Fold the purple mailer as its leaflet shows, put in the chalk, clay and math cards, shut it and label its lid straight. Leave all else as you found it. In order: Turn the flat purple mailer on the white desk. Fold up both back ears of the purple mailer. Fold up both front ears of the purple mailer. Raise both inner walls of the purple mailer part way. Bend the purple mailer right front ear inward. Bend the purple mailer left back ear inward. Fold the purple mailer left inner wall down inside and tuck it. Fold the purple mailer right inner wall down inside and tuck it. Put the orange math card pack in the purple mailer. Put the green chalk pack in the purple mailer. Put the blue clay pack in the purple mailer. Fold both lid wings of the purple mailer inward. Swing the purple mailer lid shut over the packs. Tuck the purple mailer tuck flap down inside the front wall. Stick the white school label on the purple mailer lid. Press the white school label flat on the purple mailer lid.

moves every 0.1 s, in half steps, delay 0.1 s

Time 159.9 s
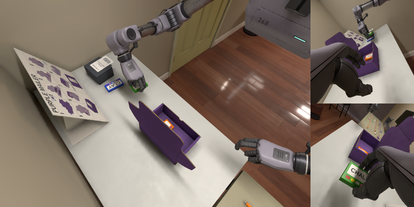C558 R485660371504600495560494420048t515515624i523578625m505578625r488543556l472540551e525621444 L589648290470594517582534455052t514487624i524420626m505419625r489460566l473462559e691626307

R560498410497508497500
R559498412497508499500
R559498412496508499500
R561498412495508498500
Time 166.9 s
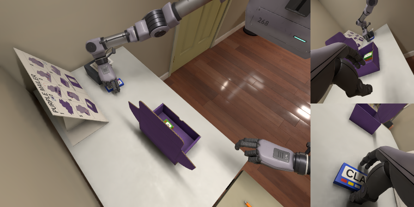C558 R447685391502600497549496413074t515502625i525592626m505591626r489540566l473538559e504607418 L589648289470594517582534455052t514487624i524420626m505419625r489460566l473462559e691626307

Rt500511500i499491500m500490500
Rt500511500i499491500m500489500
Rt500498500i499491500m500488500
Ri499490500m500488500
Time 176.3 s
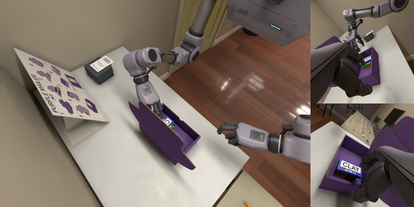C558 R502659340507599488549486414065t515507624i524586626m505587625r489540566l473538559e546638410 L576648304470594516582534455052t514487624i524420626m505419625r489460566l473462559e678626321

hold
hold
hold
R494490513494494500500t500503500i500498500m500498500 L492494488497508503500
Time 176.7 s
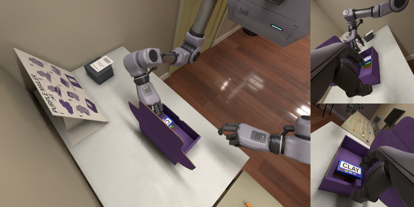C558 R503659339507599488549486414065t515507624i524586626m505587625r489540566l473538559e546638409 L576648304470594517582534455052t514487624i524420626m505419625r489460566l473462559e679626321

R484480527486486503500t500506500i500495500m500495500 L483490474492516509500
R475470538480480503500 L473484463490522514500
R475464544475476502500t500502500i500499500m500499500 L471482457487526517500
R471462544473474503500t500506500i500498500m500497500r500500499l500500499 L467482454487528517500
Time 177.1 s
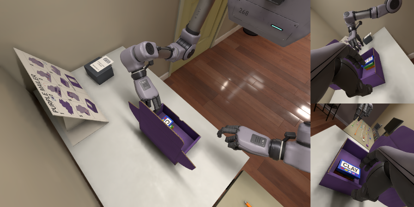C558 R500655344507598480557479421056t515511624i524583625m505583625r489540566l473538559e539638419 L573646299466593515575537445052t515487624i524420626m505419625r489460566l473462559e673626316

R467462541474472505500t500501500i500499500m500499500r500499500l500499500 L467482452486530515500
R462464530477472506500t500505500i500497500m500497500r500500499l500500499 L467480452486530515500
R458466521477472506500t500498500i500499500m500499500r500500501l500500501 L469480452487530517500
R456468509477472508500 L469482452487528517500
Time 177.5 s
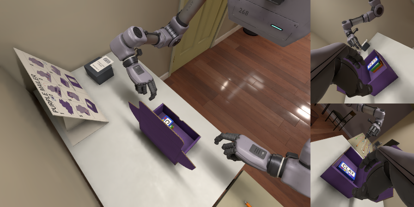C558 R493647352509593463573469439052t515514624i524581626m505581625r489540566l473537559e523633436 L565642288457589515555539426052t515487624i524420626m505419625r489460566l473462559e659627307

R452470502480470509500m500501500 L469480452484528516500
R448470497480470511500 L469480452484528516500
R449470492480472511500 L467482452486528515500
R451472491480472511500 L467482454486528515500
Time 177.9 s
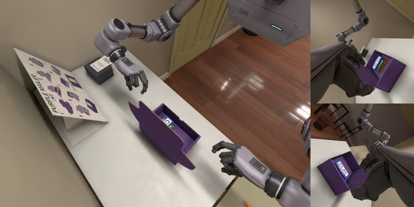C558 R483640352512586451586466463053t515513624i524580626m505581625r489540566l473538560e510625435 L558637278449585516532536412052t515487624i524420626m505419625r489460566l473462559e644626300

R455474486482472510500 L463484460488526515500
R476486468486476509500 L452494483491522511500
R502498451492484507500 L441504507494516506500
R524508445497492503500 L443510526494508502500
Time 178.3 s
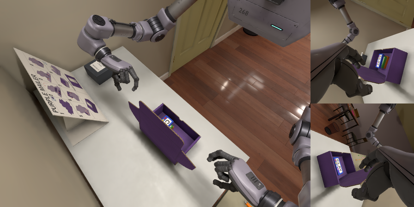C558 R474634348517580443594470485053t515513624i524580626m505581625r489540566l473538560e503619424 L549634270443580520510531405052t514487624i524420626m505419625r489460566l473462559e627621295

R529512450 L451512529
R519508470 L471508520500500500500
R507502489
L500500500
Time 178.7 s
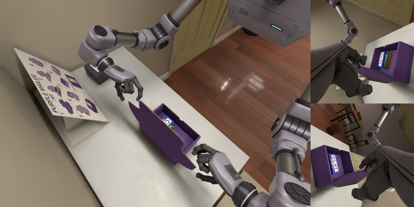C558 R479636338518579442595471489053t515513624i524580626m505581625r489540566l473538560e507621414 L538636276443580521506529404052t514487624i524420626m505419625r489460566l473462559e615622300

hold
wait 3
L501498497
hold
hold
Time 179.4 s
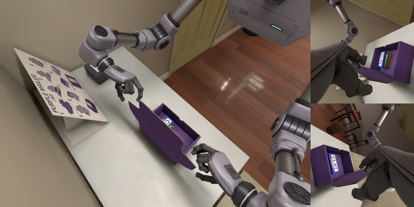C558 R479636338518580442595471489053t515513624i524580626m505581625r489540566l473538560e507621413 L539636276443580521506529405052t514487624i524420626m505419625r489460566l473462559e615622299

hold
R516508484t500501500i500499500m500499500 L484508516i500501500m500501500
R531514468 L470514531
R538516462 L464516538
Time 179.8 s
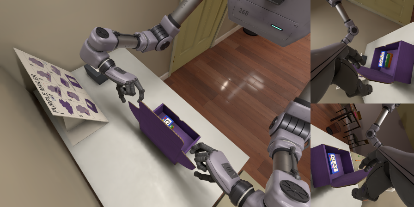C558 R481637335518579442595471489053t515513624i523580626m505581625r489540566l473538560e508622412 L536637278443580521506529405052t514487624i523420626m505420625r489460566l473462559e614623300

R535514465t500502500i500498500m500499500 L469514534500498500500t501497500i500502500m500501500
R525510481501508497500t500505500i500495500m500495500 L485510524502492499500t501495500i500505500m500505500
R515504499502516495500 L501504515506484498500
R510500509502520493500t500505500i500496500m500495500 L510500509508480497500t500499500i500501500m500502500
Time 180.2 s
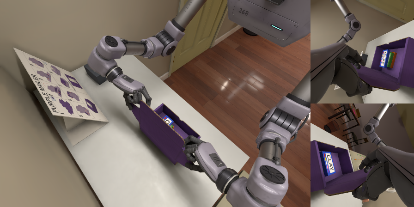C558 R487640330517580442594470485047t515516624i523577626m505578625r489540566l473538560e514625407 L531640284443580519510530405046t515484624i523423626m505423625r489460566l473462559e610625307

R507500508501522491500t500502500i500499500m500499500r500500499 L509500508508478497500t500494499i500503499m500502499r500500499
R507500508501526491500t501513498i499493499m500495499r500500497l500500498 L509500508508474499500t501485497i499508498m500506498r500500497l500500498
R507500508499528492500t502523495i499488498m500490497 L509500508508472499500t501482496i499510498m500508498
R510502509499524492500t503530491i499484496m500485495r500500497l500500497 L509502508510476499500t502475494i499513498m500512497r500500497l500500497
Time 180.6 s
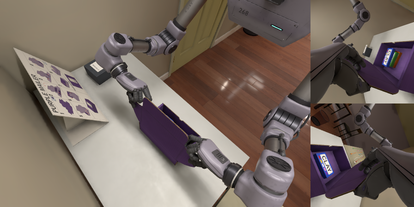C558 R489640331511580441588465468035t515523624i523572625m505574625r489540565l473538559e518629415 L533640285441580513528535411033t515476623i523429624m505426624r489460564l473462558e617630311

R507502508501518491500m500487496r500500497 L506502506508482499500t503477493i499510498m500512497r500500497
R504500505502510495500t503521493i499491498m500488497r500500497l500500498 L506502504504490499500t503478493i499510498m500512497l500500498
R504502507503506497500t502515495i500494499m500488497r500500497l500500498 L508504504503494497500t503483494i499508498m500514496r500500497l500500498
R504504507t502513496m500487497r500500497l500500498 L508502504503496497500t502487496m500514496r500500497l500500498
